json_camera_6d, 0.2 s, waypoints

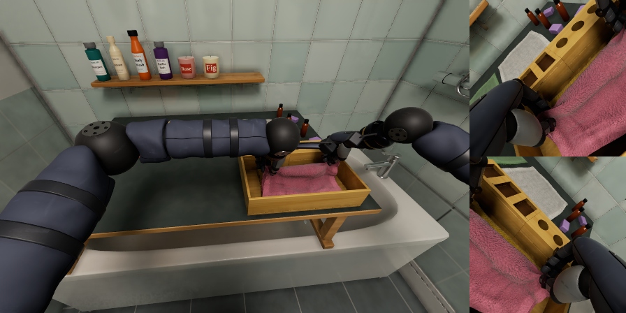R 302 18 562, 0 74 67, -30 -64 70, 0, tips 16 46 121, 19 62 126, 5 59 125, -12 54 122, -28 55 109. L 115 48 547, -1 77 63, -12 63 -77, 0, tips 16 -46 121, 20 -62 126, 4 -59 125, -12 -54 122, -27 -56 109. Base. Head -3 39. Camera 465, 0 -78 -63
{"right": {"position": [0.302, 0.018, 0.562], "rotation": [-0.953, 0.202, -0.226, -0.303, -0.641, 0.705], "gripper": 0.000, "thumb": [0.016, 0.046, 0.121], "index": [0.019, 0.062, 0.126], "middle": [0.005, 0.059, 0.125], "ring": [-0.012, 0.054, 0.122], "little": [-0.028, 0.055, 0.109]}, "left": {"position": [0.115, 0.048, 0.547], "rotation": [0.993, 0.083, -0.088, -0.121, 0.627, -0.769], "gripper": 0.000, "thumb": [0.016, -0.046, 0.121], "index": [0.020, -0.062, 0.126], "middle": [0.004, -0.059, 0.125], "ring": [-0.012, -0.054, 0.122], "little": [-0.027, -0.056, 0.109]}, "base": [0.000, 0.000, 0.000], "head": [-0.051, 0.679]}

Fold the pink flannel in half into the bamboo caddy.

{"right": {"position": [0.301, 0.019, 0.575], "rotation": [-0.953, 0.203, -0.224, -0.302, -0.647, 0.700], "gripper": 0.000, "thumb": [0.019, 0.067, 0.110], "index": [0.020, 0.042, 0.118], "middle": [0.005, 0.051, 0.122], "ring": [-0.012, 0.054, 0.122], "little": [-0.028, 0.056, 0.109]}, "left": {"position": [0.114, 0.050, 0.557], "rotation": [0.993, 0.082, -0.089, -0.121, 0.628, -0.768], "gripper": 0.000, "thumb": [0.019, -0.067, 0.111], "index": [0.020, -0.042, 0.118], "middle": [0.005, -0.051, 0.121], "ring": [-0.012, -0.054, 0.122], "little": [-0.027, -0.056, 0.109]}, "base": [0.000, 0.000, 0.000], "head": [-0.049, 0.679]}
